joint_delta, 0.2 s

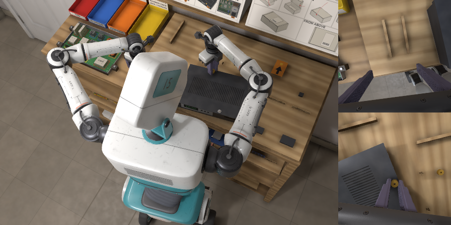R joints 92 13 -95 64 -87 87 -5, 561 -75 86, 0 -1 -100, 83 -57 0, 21. L joints 108 48 -110 107 -81 80 41, 444 224 106, 0 0 -100, -26 -97 0, 128. Torso joints 379. Base. Camera -311 -257 1448, 40 21 -89, 28 -95 -10

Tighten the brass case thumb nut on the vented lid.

R501499498497503500768495 L500500500500500500500499 B500500500
